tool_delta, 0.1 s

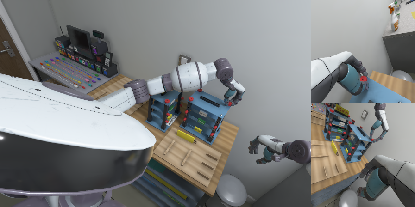R 522 693 415, 0 100 1, -3 -1 100, 31, tips 22 32 153, 33 84 154, 9 83 154. L 467 624 720, 0 100 0, -97 0 -25, 16, tips 25 -38 153, 34 -74 155, 8 -76 154. Base. Camera 890, 3 67 74, 100 -5 0

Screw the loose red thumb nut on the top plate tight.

R500500500500500500499t500500500i500500500m500500500 L500499500500500533485t496478493i498511496m500509496 B500500500
